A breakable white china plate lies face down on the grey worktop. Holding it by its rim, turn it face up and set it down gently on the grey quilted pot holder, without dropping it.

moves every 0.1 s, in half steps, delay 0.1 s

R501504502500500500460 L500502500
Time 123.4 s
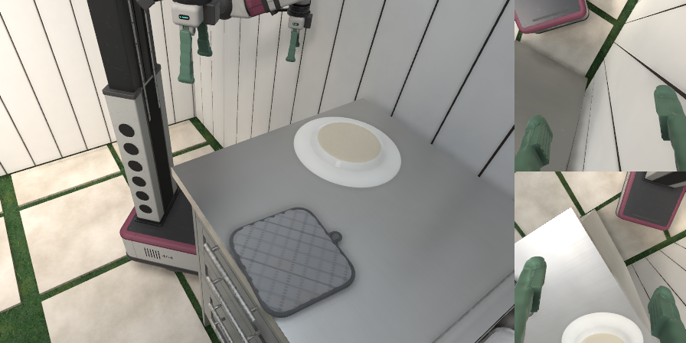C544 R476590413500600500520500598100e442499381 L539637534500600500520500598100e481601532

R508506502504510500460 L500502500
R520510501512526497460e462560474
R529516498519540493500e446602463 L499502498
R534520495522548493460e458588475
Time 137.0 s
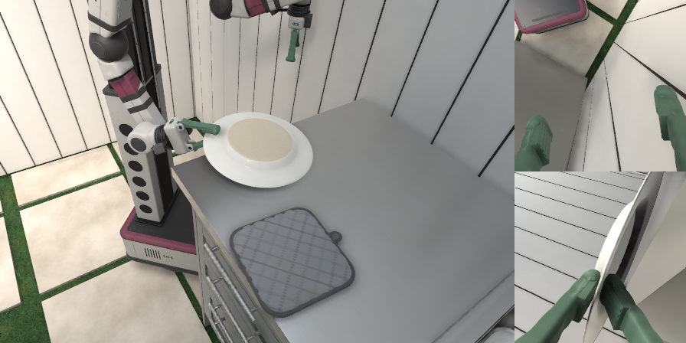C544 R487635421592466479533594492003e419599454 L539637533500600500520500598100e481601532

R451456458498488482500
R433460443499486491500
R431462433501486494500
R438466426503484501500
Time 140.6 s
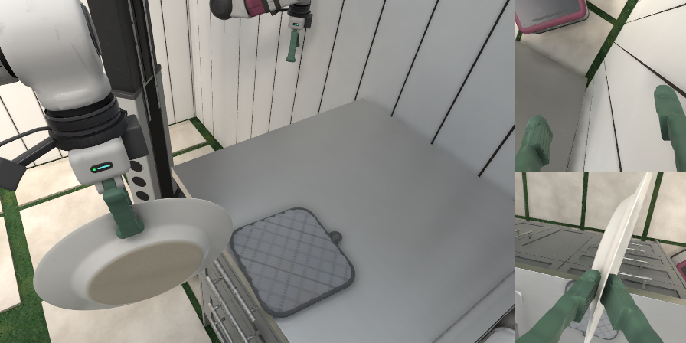C544 R469589315513598487462517591002e431531374 L539637533500600500520500598100e481601532

R498480537519532507500
R502484532517528504500
R503486527513522501500
R504490517507512500500
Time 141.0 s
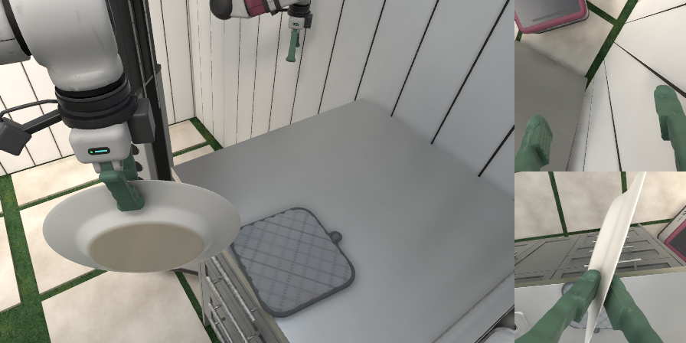C544 R468585322506600499484502599002e433530373 L539637533500600500520500598100e481601532

hold
hold
R499498503
hold
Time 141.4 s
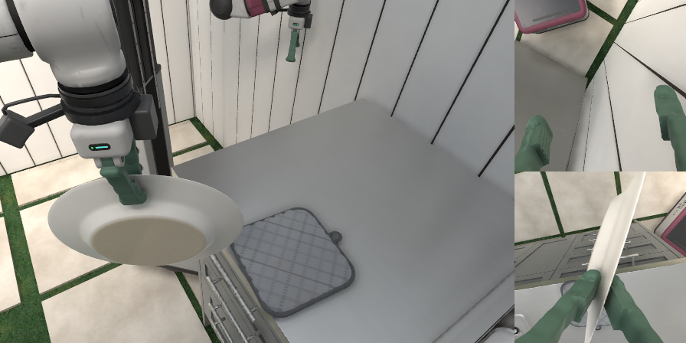C544 R469585323506600501488500599002e433529373 L539637533500600500520500598100e481601532

R499496506501500502500
R503492515506508501500
R509486525512518500500
R514482536518524498500
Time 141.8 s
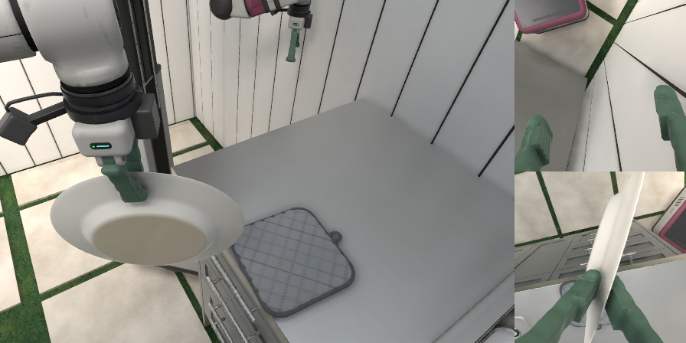C544 R469584325505600503492497600002e434529373 L539637533500600500520500598100e481601532

R519480545523530495500
R526478552527536494500
R531480556532538491500
R538488552534538486500
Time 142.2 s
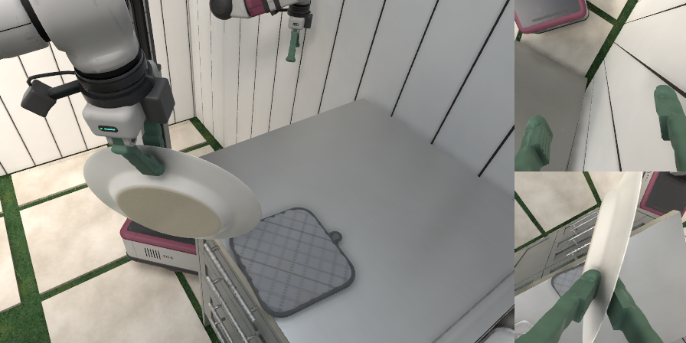C544 R474580335511597519517479596003e434529373 L539637533500600500520500598100e481601532

R542496547533538481500
R545504540533538477500
R543510530531538475500
R541518519530538473500
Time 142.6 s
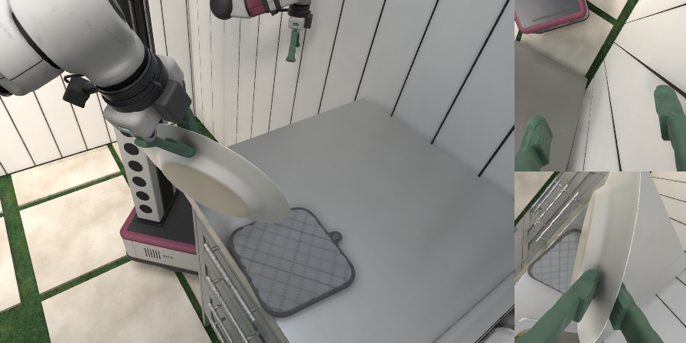C544 R484581344534587536538453579003e432533373 L539637533500600500520500598100e481601532

R541524512527538471500
R539530506524538470500
R536534501524538470500
R531536497524538470500
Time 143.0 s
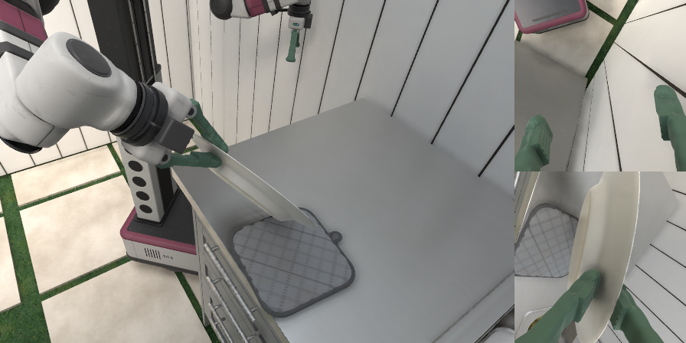C544 R494587345562569537546430555003e428542375 L539637533500600500520500598100e481601532

R527538494521540470500
R525540494521540470500
R522544493521540470500
R519546493519538471500
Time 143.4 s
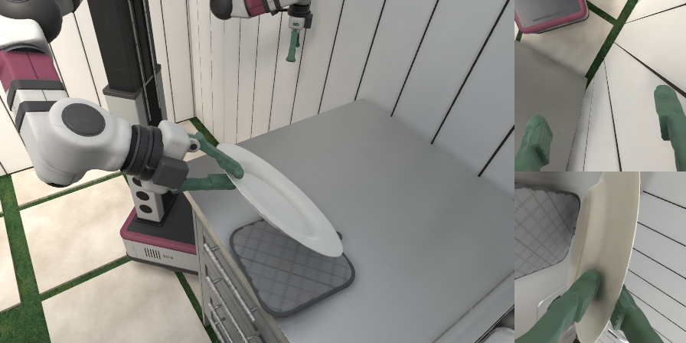C544 R500596343585548523541413528004e422555380 L539637533500600500520500598100e481601532

R516548492519536474500
R515548493517532475500
R513548494515526479500
R509542499511518484500
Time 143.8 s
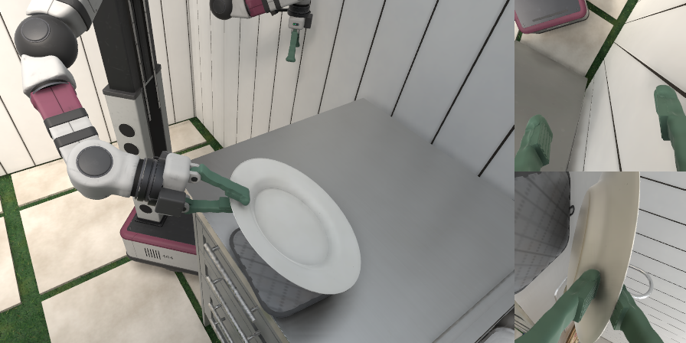C544 R504607341596529504529404506004e421569387 L539637533500600500520500598100e481601532

R506534501507512488500
R502518503503506493500
hold
hold
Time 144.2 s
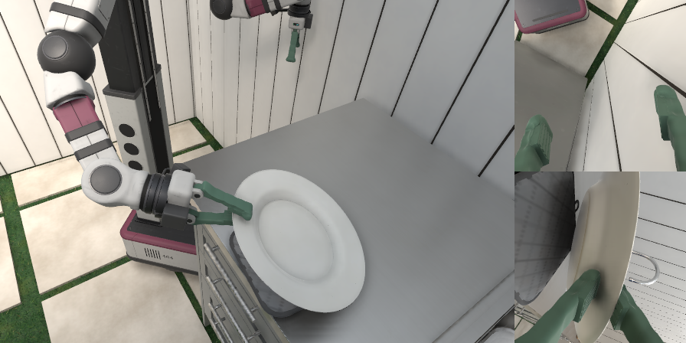C544 R505614341597524497524403499004e425577392 L539637533500600500520500598100e481601532

hold
hold
hold
R498496501500500493500
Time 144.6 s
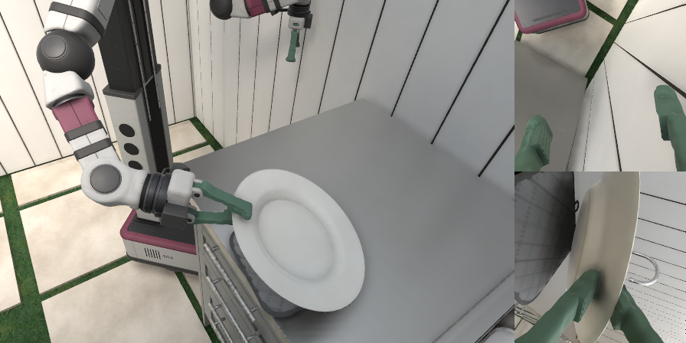C544 R505613341597525497525403499004e425577392 L539637533500600500520500598100e481601532

R498494501
hold
hold
hold
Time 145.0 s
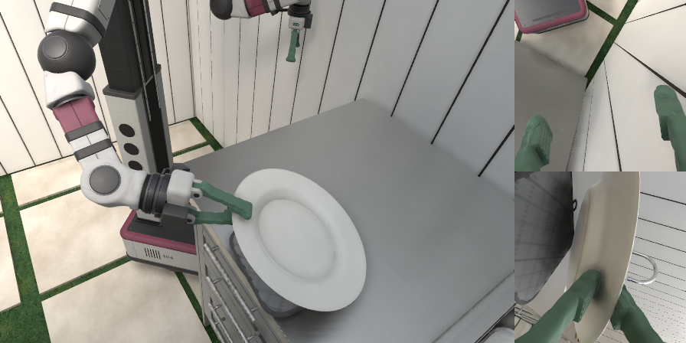C544 R505613340597523497523403499004e425577392 L539637533500600500520500598100e481601532

R493506504
R491514504498500494500
R494518502
R497518502
